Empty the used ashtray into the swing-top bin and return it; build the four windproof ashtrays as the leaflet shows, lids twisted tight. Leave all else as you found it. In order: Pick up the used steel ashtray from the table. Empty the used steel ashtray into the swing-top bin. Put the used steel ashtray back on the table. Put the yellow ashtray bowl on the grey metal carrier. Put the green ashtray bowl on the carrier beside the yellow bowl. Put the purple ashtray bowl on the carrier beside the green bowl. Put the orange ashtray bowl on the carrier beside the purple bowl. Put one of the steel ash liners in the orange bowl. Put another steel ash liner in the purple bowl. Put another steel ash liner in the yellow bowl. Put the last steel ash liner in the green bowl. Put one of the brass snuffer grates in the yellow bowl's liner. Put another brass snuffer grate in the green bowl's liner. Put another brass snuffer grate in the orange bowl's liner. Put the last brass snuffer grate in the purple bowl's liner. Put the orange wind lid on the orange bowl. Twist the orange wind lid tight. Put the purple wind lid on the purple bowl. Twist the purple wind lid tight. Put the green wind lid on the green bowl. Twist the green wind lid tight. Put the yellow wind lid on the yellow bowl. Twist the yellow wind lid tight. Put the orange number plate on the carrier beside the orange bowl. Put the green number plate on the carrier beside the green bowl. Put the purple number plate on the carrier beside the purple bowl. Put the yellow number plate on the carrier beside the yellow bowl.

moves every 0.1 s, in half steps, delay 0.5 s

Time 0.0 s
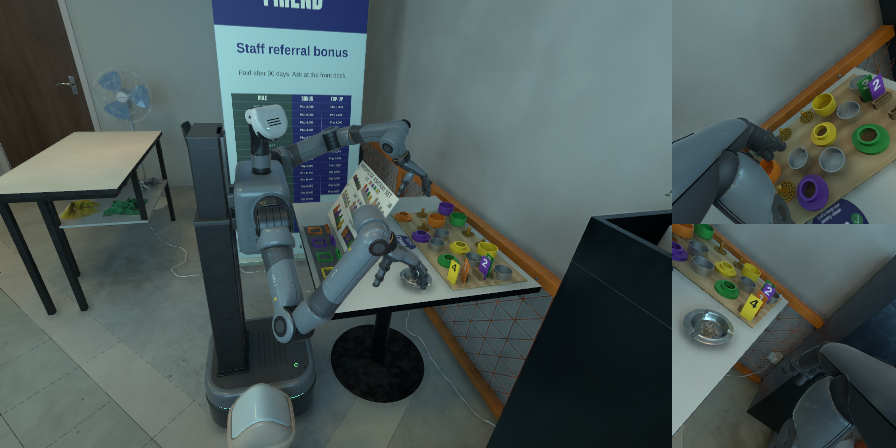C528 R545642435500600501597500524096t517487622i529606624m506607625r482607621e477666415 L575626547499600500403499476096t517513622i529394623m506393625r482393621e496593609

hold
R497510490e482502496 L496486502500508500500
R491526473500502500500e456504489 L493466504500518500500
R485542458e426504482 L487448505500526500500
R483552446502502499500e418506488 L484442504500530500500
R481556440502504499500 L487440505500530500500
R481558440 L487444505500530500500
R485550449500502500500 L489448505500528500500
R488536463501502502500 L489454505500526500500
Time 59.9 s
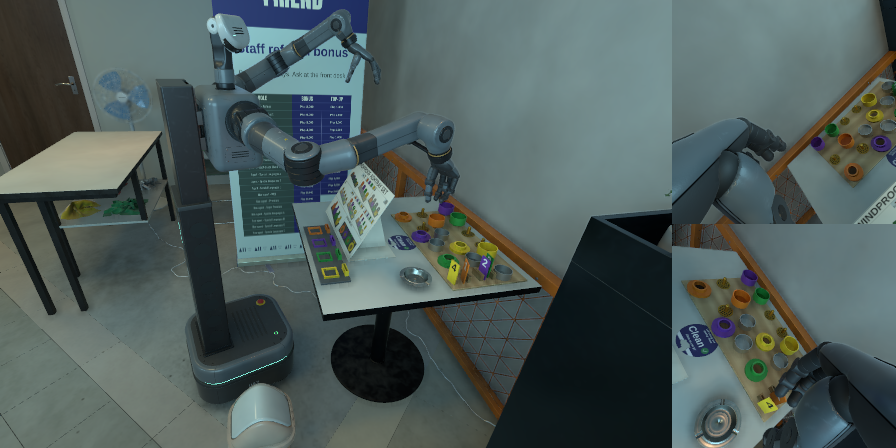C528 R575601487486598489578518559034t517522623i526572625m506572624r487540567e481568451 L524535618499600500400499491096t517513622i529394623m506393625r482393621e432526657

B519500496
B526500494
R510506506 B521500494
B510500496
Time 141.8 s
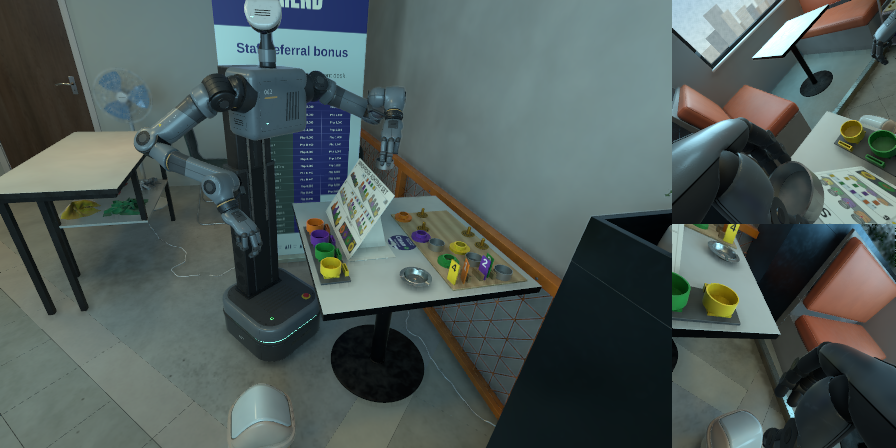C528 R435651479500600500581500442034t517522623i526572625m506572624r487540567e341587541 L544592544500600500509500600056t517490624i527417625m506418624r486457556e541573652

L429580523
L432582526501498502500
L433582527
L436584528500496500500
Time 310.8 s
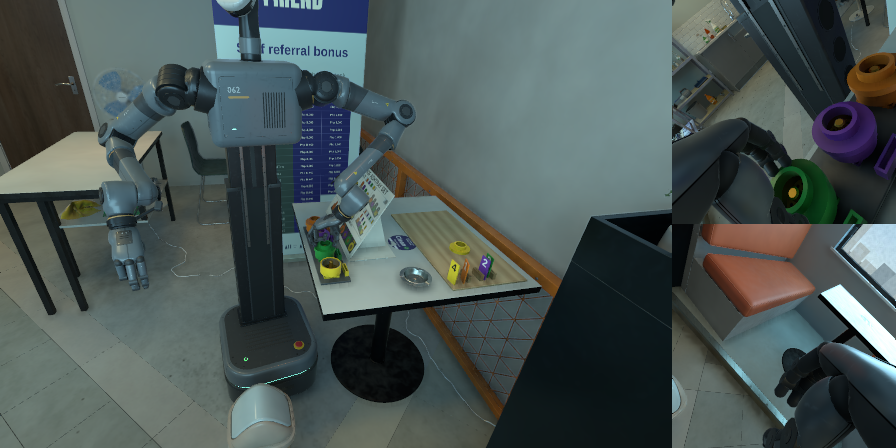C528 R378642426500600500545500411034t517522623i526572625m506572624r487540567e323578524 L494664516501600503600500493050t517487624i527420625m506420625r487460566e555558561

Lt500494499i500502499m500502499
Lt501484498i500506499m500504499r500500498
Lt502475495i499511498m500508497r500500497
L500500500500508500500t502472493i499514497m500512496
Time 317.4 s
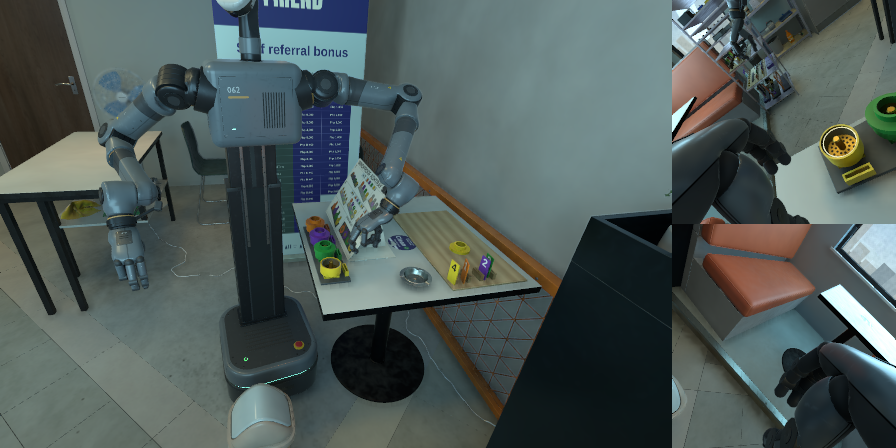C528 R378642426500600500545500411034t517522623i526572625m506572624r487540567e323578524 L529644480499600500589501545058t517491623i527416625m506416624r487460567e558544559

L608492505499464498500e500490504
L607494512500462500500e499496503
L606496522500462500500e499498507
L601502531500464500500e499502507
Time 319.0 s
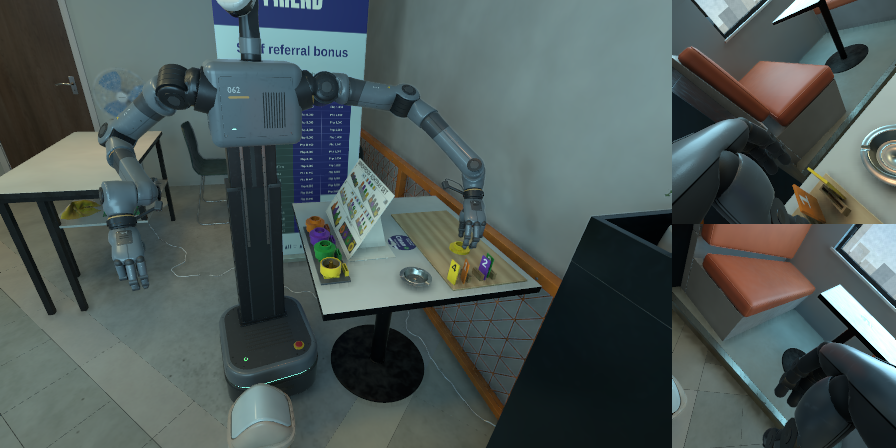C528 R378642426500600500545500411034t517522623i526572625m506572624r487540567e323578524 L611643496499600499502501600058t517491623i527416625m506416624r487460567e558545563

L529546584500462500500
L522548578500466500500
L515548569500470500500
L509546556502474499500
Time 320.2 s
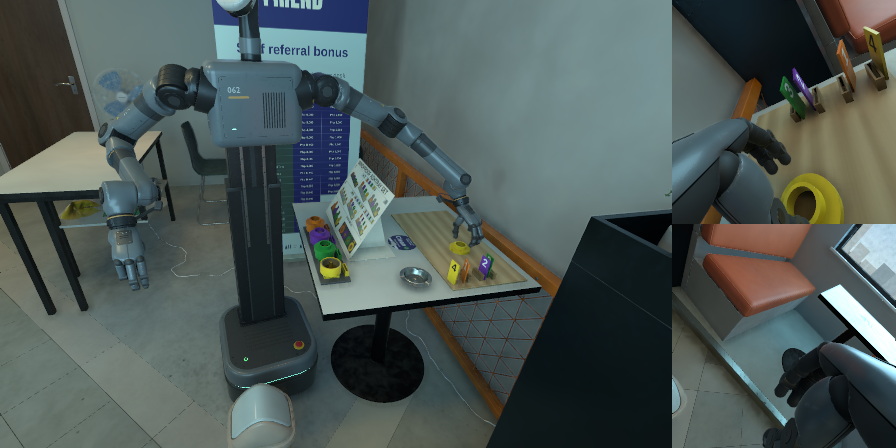C528 R378642426500600500545500411034t517522623i526572625m506572624r487540567e323578524 L631668540499600499438501579058t517491623i527416625m506416624r487460567e551565570

L495520512
L496522506
L499520503t500495500i500504500m500504500
L498514501501500502500m500505500
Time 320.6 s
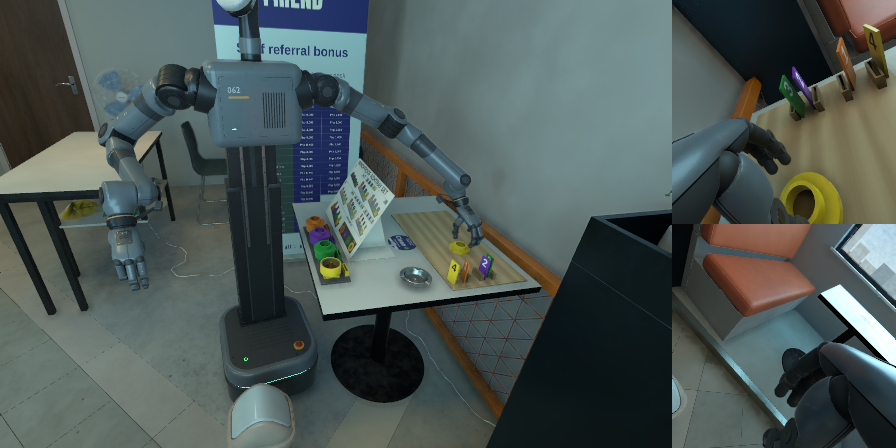C528 R378642426500600500545500411034t517522623i526572625m506572624r487540567e323578524 L631669540500600499438501578058t517491623i527416625m506416624r487460567e551565570

L499508498t500495500i500505500
Lt500496500i500505500m500505500
Lt500496500i500505500m500504500
Li499505500m500504500
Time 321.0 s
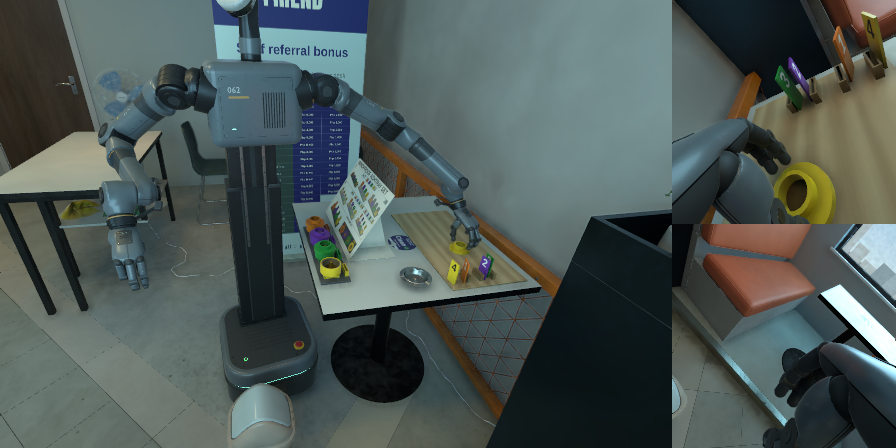C528 R378642426500600500545500411034t517522623i526572625m506572624r487540567e323578524 L630673542500600499436500577058t517491623i527416625m506416624r487460567e550568569

Lt500496500i499506500m500504500
Lt500501500i500501500m500504501
L501500502m500504501
Lt500499500i500502499m500499500
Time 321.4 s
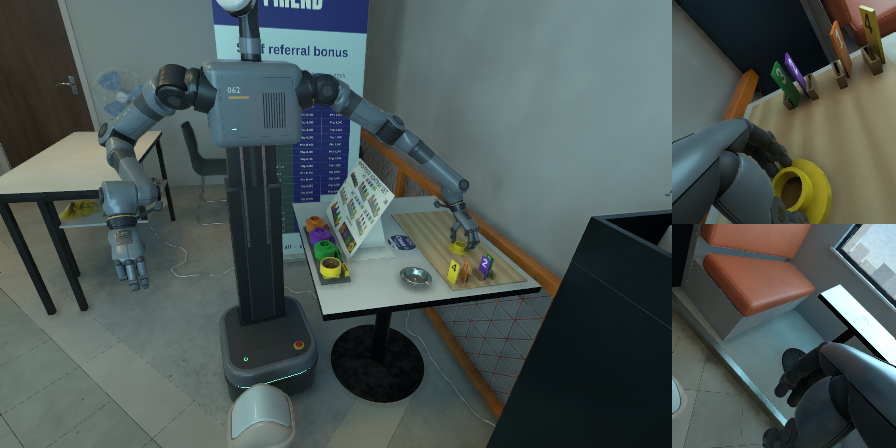C528 R378642426500600500545500411034t517522623i526572625m506572624r487540567e323578524 L630675542499600500436500577046t517485624i526422625m506422624r487460567e549571566

Lt500493499i500505499m500501499r500500499
L500496500t500487498i499507499m500503498r500500497
L502484499t501483498i499508499m500507498
L501472493500504500500r500500497
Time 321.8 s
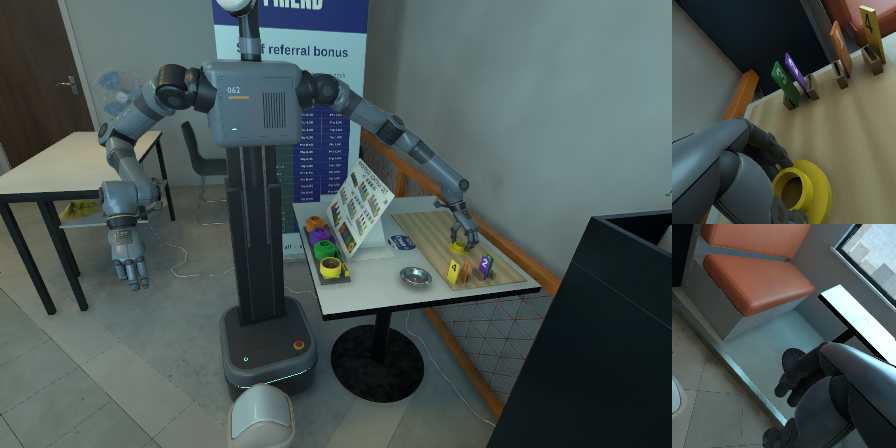C528 R378642426500600500545500411034t517522623i526572625m506572624r487540567e323578524 L630675542499600500436500577043t517485624i526425625m506426625r487460567e549571566

L502460477500518500500i499509499r500500497
L503454458500530500500r500500497
L499450446500536500500r500500497
L492450441500536500500
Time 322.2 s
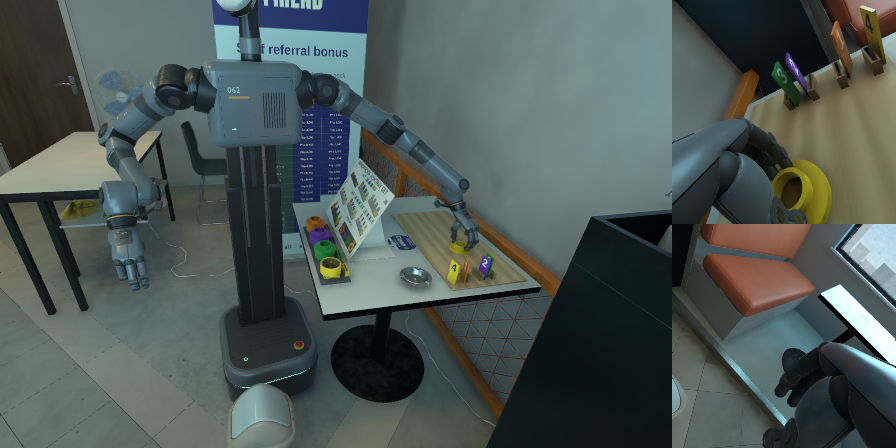C528 R378642426500600500545500411034t517522623i526572625m506572624r487540567e323578524 L630674542499600500436500577041t516483623i526425625m506427624r487460565e549570566

L482450439500536500500i499509498r500500497
L475452439500538500500
L467454436500538500500
L457456434500538500500t502485498r500499498
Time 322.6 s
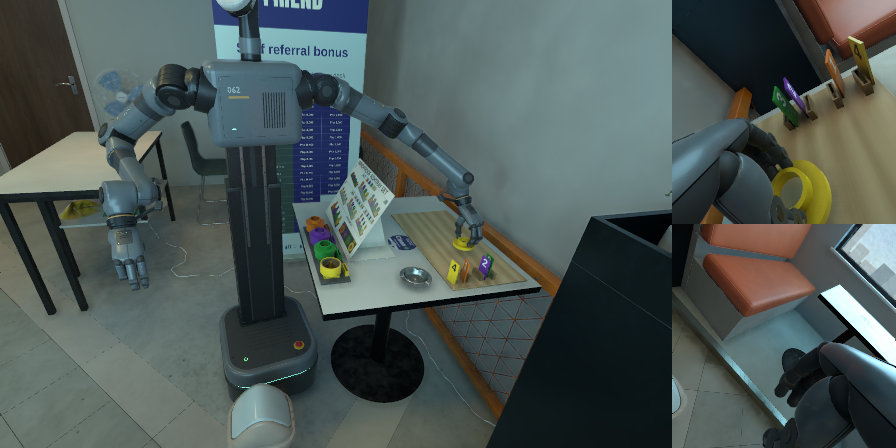C528 R378642426500600500545500411034t517522623i526572625m506572624r487540567e323578524 L631667537499600500446500584040t516483624i526426625m506427624r487460562e551565568

L449458432500538500500
L440460432499536503500
L430462433499536503500r500498499e507462501
L421466433500536500500
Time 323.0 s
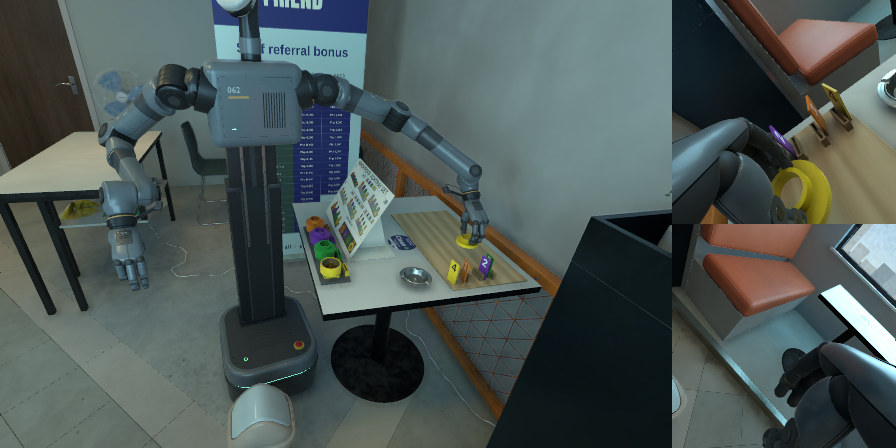C528 R378642426500600500545500411034t517522623i526572625m506572624r487540567e323578524 L626655522500600501475499597040t516483624i526426625m506427624r487460558e553559568

L415472436500534500500
L411476440498532501500
L406480445499532503500
L405484450501530502500
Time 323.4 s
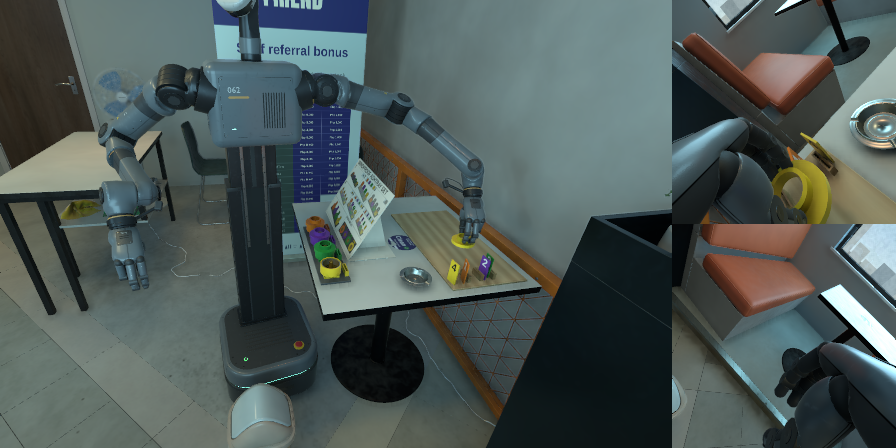C528 R378642426500600500545500411034t517522623i526572625m506572624r487540567e323578524 L615646507499600501503499600040t516483624i526426625m506427624r487459557e555552570

L400488454500528500500e503478496
L398490458500526500500t503485498e504480494
L395496462500524500500e503492492
L393500467499524503500e502500495
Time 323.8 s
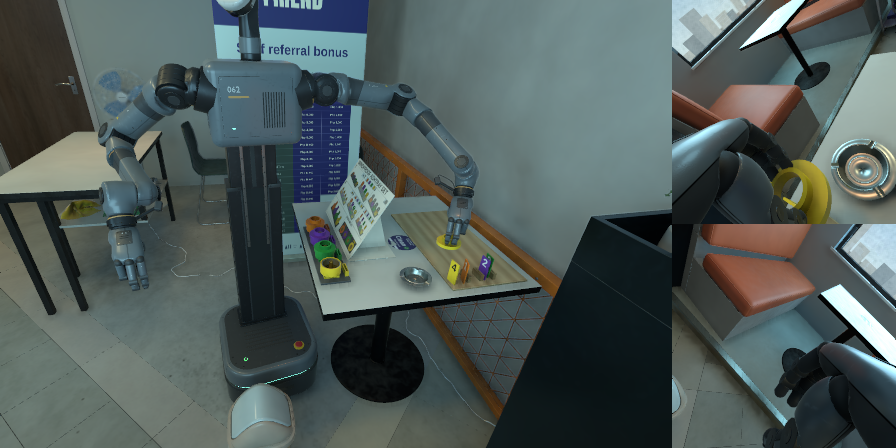C528 R378642426500600500545500411034t517522623i526572625m506572624r487540567e323578524 L598641495500600501525499597040t516483624i526426625m506427624r486457556e556545570

L392502474499524503500e502502495
L393506480500522500500e502506495
L392508483500522500500e502508495
L389514489498522501500e501516493
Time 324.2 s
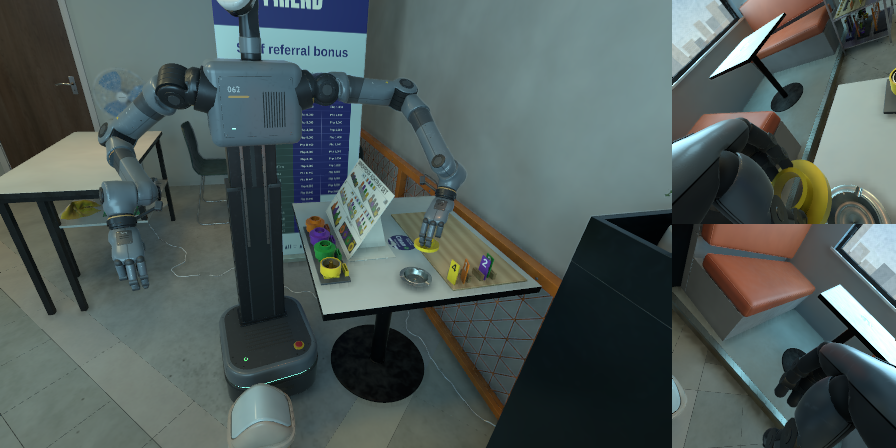C528 R378642426500600500545500411034t517522623i526572625m506572624r487540567e323578524 L574638484500600502547499588040t517483624i526426625m506427624r486457556e556541569

L391516497498522501500e500522491
L393522506500522500500e500524491
L394526512500522500500e498532492
L397530519501522502500
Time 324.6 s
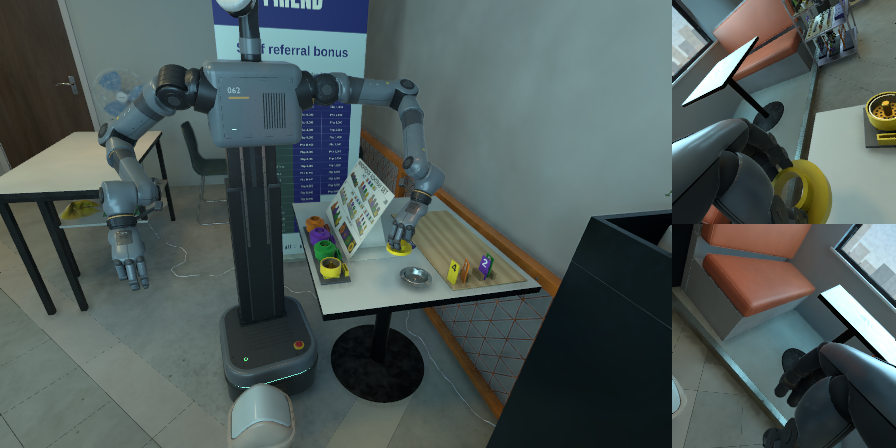C528 R378642426500600500545500411034t517522623i526572625m506572624r487540567e323578524 L551639479500600502562499579040t517483624i526426625m506428624r486457556e557541568

L400538529501522502500
L410546535500520500500
L424554541500518500500
L443558538498516501500
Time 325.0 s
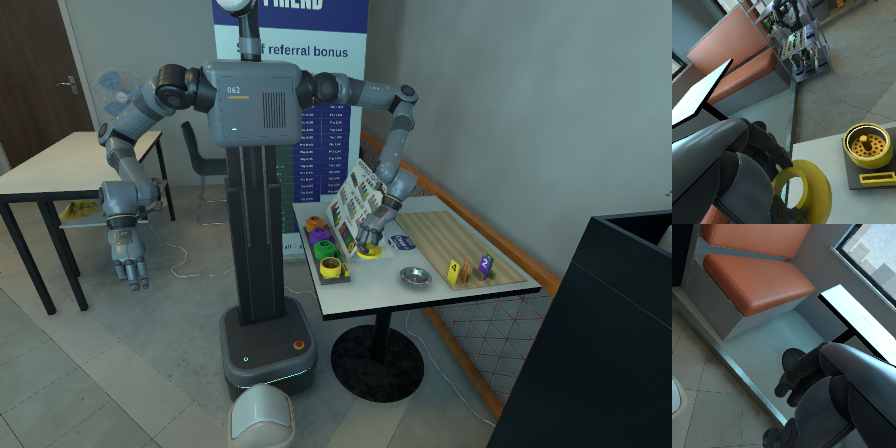C528 R378642426500600500545500411034t517522623i526572625m506572624r487540567e323578524 L527643479500600501574499567040t518483624i526426625m506428624r486457556e557545566

L467554528498510501500
L485540514500506500500
L496520505
Lt501485497m500505499
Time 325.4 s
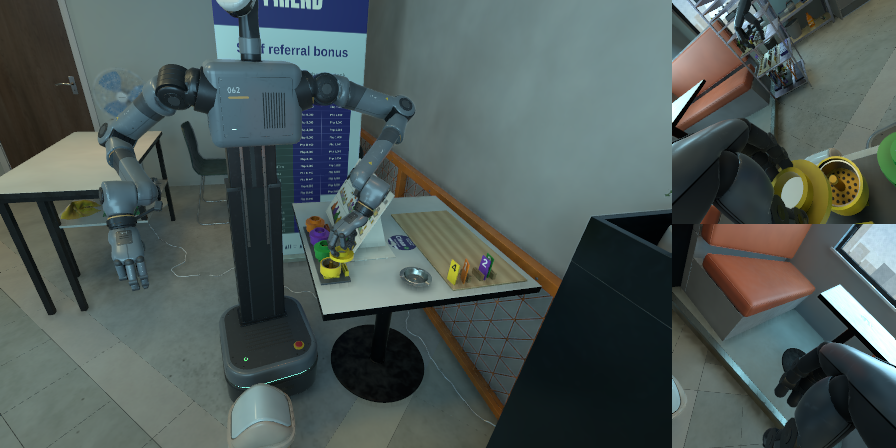C528 R378642426500600500545500411034t517522623i526572625m506572624r487540567e323578524 L506652486500600502584499555040t518483624i526426625m506428624r486457556e555555565

hold
hold
hold
hold
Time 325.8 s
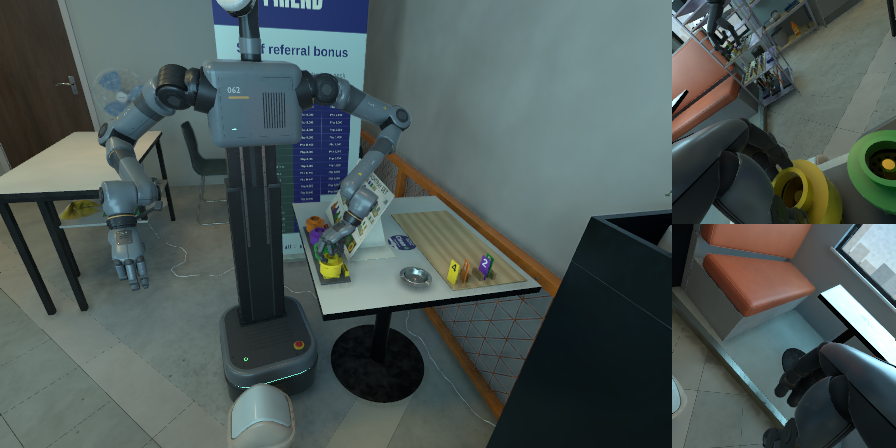C528 R378642426500600500545500411034t517522623i526572625m506572624r487540567e323578524 L500662491499600502588500548040t518483624i526426625m506428624r486457556e552563566

L501500502503500501500
L501500502505500502500
L501502502
L500504500
L500506500
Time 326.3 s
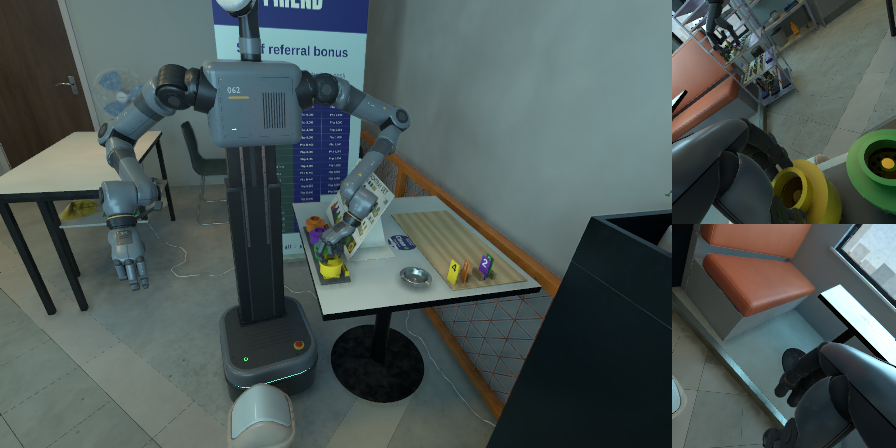C528 R378642426500600500545500411034t517522623i526572625m506572624r487540567e323578524 L500662491499600501588500548040t517483624i526426625m506427624r486457556e552564566

L500506500
L500504500
hold
hold
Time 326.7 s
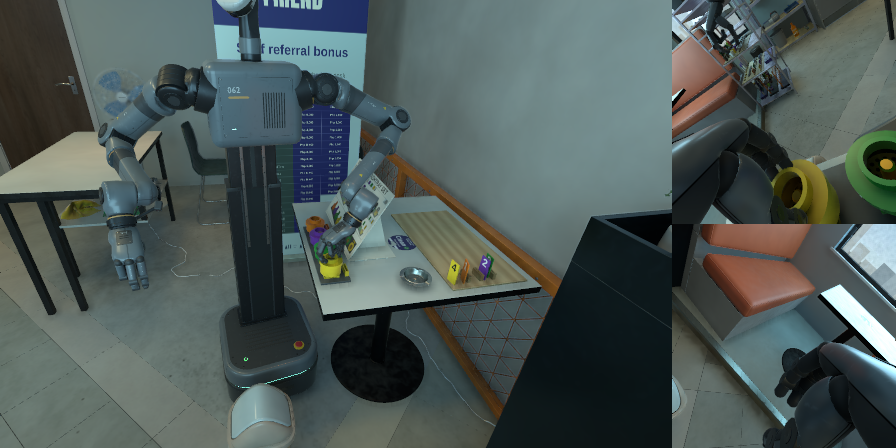C528 R378642426500600500545500411034t517522623i526572625m506572624r487540567e323578524 L500662491499600504588499548040t517483623i526426625m506427624r486457556e552564565

L501502502500542500500
L500502500501586502500t502478496i499512498m500509498
L499502498502604504500t502477495i499514497m500510497
L499502498500606504500t501476495
